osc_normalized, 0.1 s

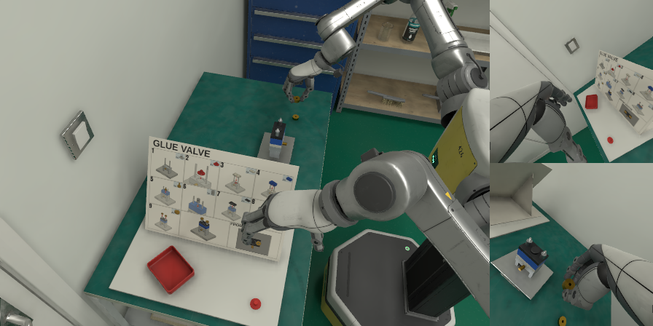R 567 -258 177, 0 1 -100, 99 15 1, 16, tips 16 33 134, 26 66 136, 6 66 135, -11 46 60. L 526 421 414, 0 0 -100, -100 0 0, 104, tips 9 10 133, 25 -112 135, 7 -113 135, -11 -113 131. Base. Camera 537 729 963, 13 -63 -77, -97 -23 2

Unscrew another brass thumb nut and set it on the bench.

[-0.008, -0.034, -0.141, 0.004, -0.002, -0.026, 0.98, 0.000, 0.000, 0.000, 0.000, 0.000, 0.000, 0.000, 0.000, 0.000, 0.000, 0.000, 0.000, 0.000, 0.000, 0.000, 0.000, 0.000, 0.000, -1.00, 0.000, 0.000, 0.000, 0.000, 0.000, 0.000, 0.000, 0.000, 0.000, 0.000, 0.000, 0.000, 0.000, 0.000, 0.000]
